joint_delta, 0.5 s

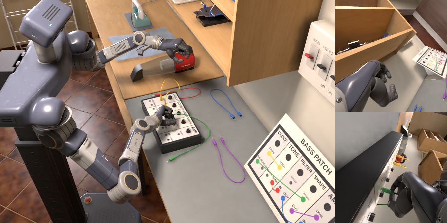R joints 18 49 -101 93 -14 -29 -7, 467 160 940, 88 25 -40, -26 96 1, 0, tips 15 39 104, 19 54 107, 7 45 62, -10 43 56, -22 42 51. L joints 91 55 -69 111 92 -38 -28, 516 304 1167, 68 -30 -67, -61 28 -74, 8, tips 18 -30 107, 18 -64 108, 6 -43 74, -10 -41 66, -21 -39 60. Torso joints 627. Base. Camera 490 -1014 2053, -4 74 -67, 100 2 -3

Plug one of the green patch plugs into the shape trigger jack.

R497493499485493506501500t506520487i505479484m500499500r499500500l500500501 L497502501497500500501500t500500500i500500500m500500500r500500500l500500500 B500500500
